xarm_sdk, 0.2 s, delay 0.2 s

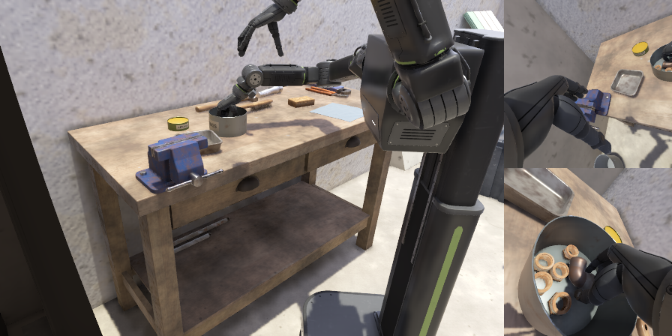R 548 -371 902, 1 0 -100, 98 19 0, 18, tips 12 18 105, 13 61 105, 5 36 62, -8 33 55, -18 33 50. L 405 -73 1207, 0 0 -100, -100 0 0, 81, tips 13 10 103, 18 -89 104, 3 -90 105, -11 -90 102, -24 -88 86. Camera 350 855 1342, 7 -89 -45, -100 -9 1
right.set_servo_cartesian([548.3, -370.6, 901.8, 179.8, 0.3, 100.9])
right.set_gripper_position(190)
right.move_thumb(12.4, 18.2, 104.5)
right.move_index(12.6, 61.4, 105.0)
right.move_middle(4.8, 36.2, 61.8)
right.move_ring(-8.5, 33.4, 55.1)
right.move_little(-17.7, 33.1, 50.2)
left.set_servo_cartesian([405.0, -73.0, 1207.2, 179.9, 0.1, -90.0])
left.set_gripper_position(850)
left.move_thumb(12.6, 10.3, 103.3)
left.move_index(17.7, -89.0, 104.3)
left.move_middle(3.3, -89.5, 105.3)
left.move_ring(-10.5, -90.1, 102.1)
left.move_little(-23.6, -87.9, 85.7)

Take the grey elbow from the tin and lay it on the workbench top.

right.set_servo_cartesian([548.2, -370.6, 901.9, 179.7, 0.3, 100.9])
right.set_gripper_position(0)
right.move_thumb(13.4, 30.4, 101.7)
right.move_index(13.6, 49.8, 102.2)
right.move_middle(4.8, 36.1, 60.7)
right.move_ring(-8.5, 34.4, 53.1)
right.move_little(-17.7, 33.1, 48.2)
left.set_servo_cartesian([404.9, -73.0, 1207.2, 179.9, 0.0, -90.0])
